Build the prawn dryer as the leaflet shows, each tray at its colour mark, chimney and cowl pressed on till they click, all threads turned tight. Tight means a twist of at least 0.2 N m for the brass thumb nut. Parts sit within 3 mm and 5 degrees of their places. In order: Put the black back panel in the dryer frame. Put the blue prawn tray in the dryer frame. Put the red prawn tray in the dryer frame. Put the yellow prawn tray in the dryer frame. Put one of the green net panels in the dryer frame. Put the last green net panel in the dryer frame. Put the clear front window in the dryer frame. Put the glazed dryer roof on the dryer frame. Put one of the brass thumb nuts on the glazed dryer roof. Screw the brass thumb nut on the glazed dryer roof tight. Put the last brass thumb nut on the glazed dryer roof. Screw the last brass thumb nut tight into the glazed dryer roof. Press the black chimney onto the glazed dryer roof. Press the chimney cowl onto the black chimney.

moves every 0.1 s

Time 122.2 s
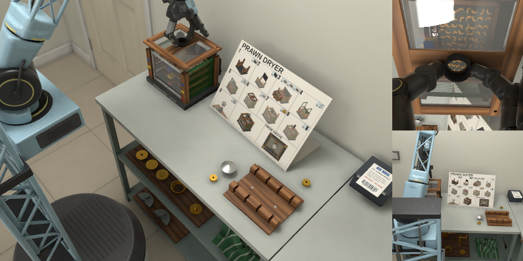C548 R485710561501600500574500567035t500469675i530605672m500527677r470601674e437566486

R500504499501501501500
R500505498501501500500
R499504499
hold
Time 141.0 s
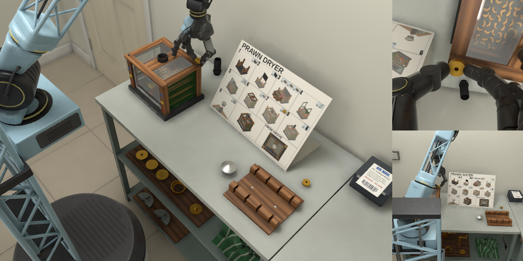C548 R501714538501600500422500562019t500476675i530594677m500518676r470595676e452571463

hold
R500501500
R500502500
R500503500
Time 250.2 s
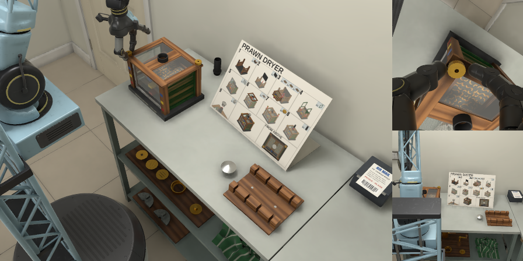C548 R432717552503600509533491594032t500471676i530624658m500527678r470624658e406551487

Rr500501499
hold
hold
hold
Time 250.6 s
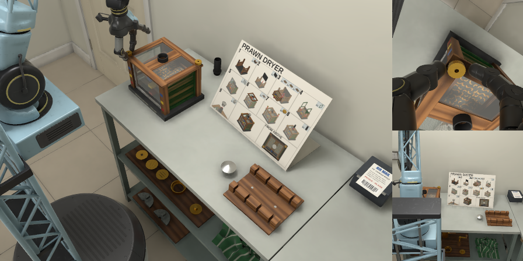C548 R432717552503600508533491594033t500470676i530624657m500527678r470624657e406551487

hold
Rt500501500
Rt500505500m500496500
R501500499499500499500t500508500m500493500
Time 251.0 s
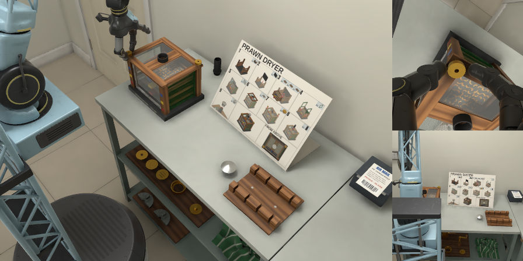C548 R432717552503600508533491594030t500472676i530624657m500526678r470624657e406551487

Rt500506500m500490500
Rt500501500m500495500
Rt500502499m500499499
Rt500512496i500497503m500485494r500497503
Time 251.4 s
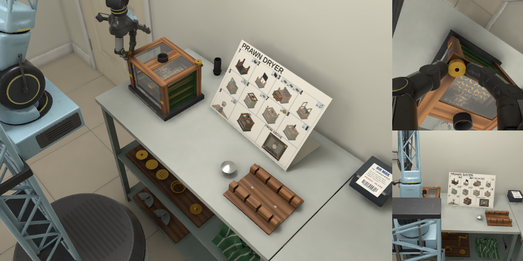C548 R432717552504600508533491594024t500475676i530624657m500522678r470624657e406551487

Rt500523491i500493506m500470486r500493506
R500500500500503500500t500529487m500460479r500493506
R500500500500507500500i500492506r500492506
R499500500500509500500i500492506r500492506
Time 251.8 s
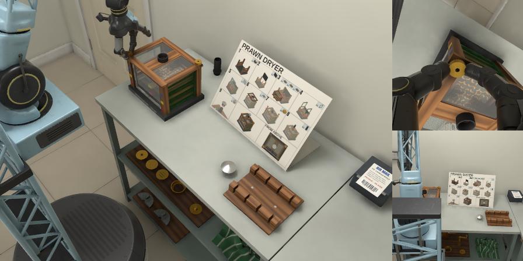C548 R432717552504600507538492592020t500477676i530616664m500520677r470616664e405551487

R500500500500510500500i500492506r500492506
R500500501500510500500i500492505r500492505
R500500501500509500500i500492505r500492505
R499500501500509500500i500492505r500492505
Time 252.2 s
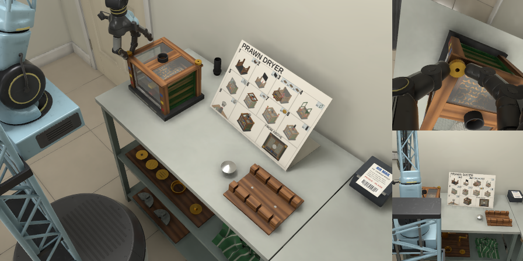C548 R432717552505600507550492586020t500477675i530607670m500520677r470607670e403551488

R500500501500509500500i500492505r500492505
R500500501500507500500i500493504r500492504
R500500501500505500500
R500500501500504500500
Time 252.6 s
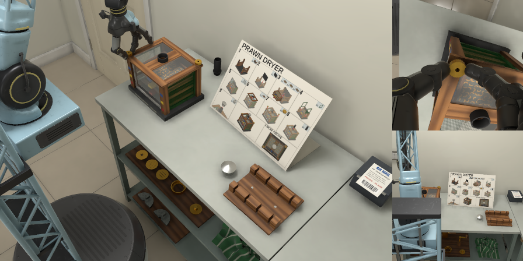C548 R432717552505600507558492581020t500477675i530599675m500520677r470598675e402551489

R500500501500503500500r500497501
R500500501500503500500
R500500501500504500500
R500500501500504500500
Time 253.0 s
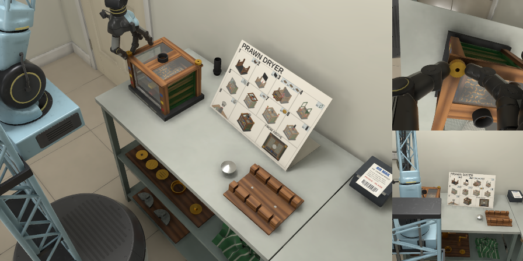C548 R432717552505600507560492579020t500477676i530599675m500520677r470595676e402551489

R500500501500504500500
R500500501500504500500
R499500501500503500500
R499500501500503500500
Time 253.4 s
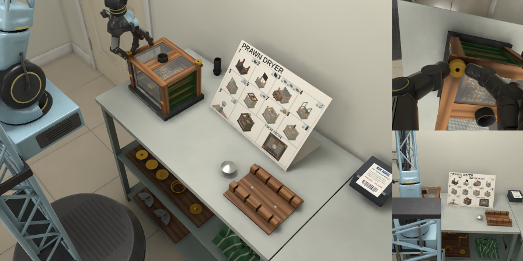C548 R432717552506600506564491576020t500477675i530599675m500520677r470595676e401551490

R499500501500504500500
R500500501500504500500
R500500501500504500500
R500500501500504500500
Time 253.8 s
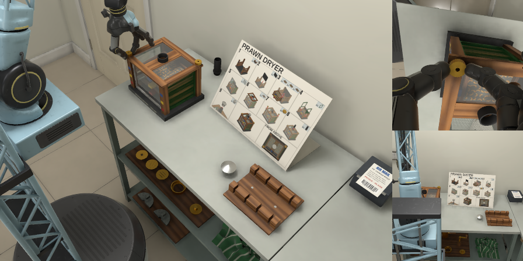C548 R432717552506600506568491573020t500477675i530599675m500520677r470595676e400551490

R499500501500503500500
R499500502500503500500
R499500502500504500500
R499500502500506500500
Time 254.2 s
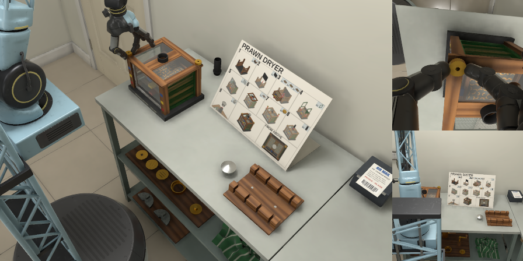C548 R432717551506600506571492570019t500477675i530599675m500520677r470595676e400551491

R499500502500508500500
R499500502500509500500
R499500503500509500500
R499500503500509500500
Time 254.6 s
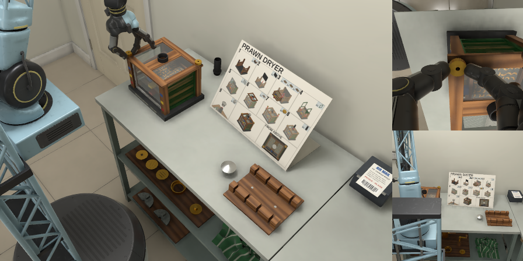C548 R432717551507600505578492562019t500477675i530599675m500519677r470595676e398551492

R499500503501509500500
R499500503501507500500
R499500503500505500500
R499500503500504500500
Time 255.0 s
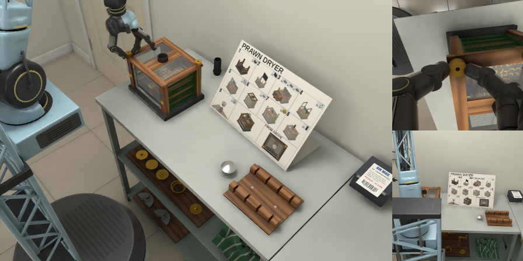C548 R432717552507600504584492553018t500478675i530599675m500519677r470595676e397551492

R499500502500504500500
R500500501500503500500
R500500501500503500500
R499500502500506500500
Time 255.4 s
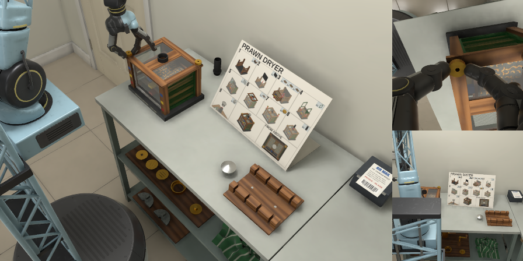C548 R432717552507600504587492549018t500478675i530599675m500519677r470595676e397551493

R499500502500508500500
R500500501500509500500
R500500501500509500500
R500500501500509500500
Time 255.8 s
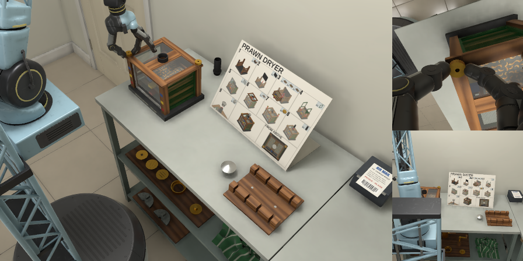C548 R432717552508600503592492538018t500478675i530599675m500519677r470595676e396551494

R500500501500509500500
R500500500500507500500
R500500500500505500500
R500500500500504500500
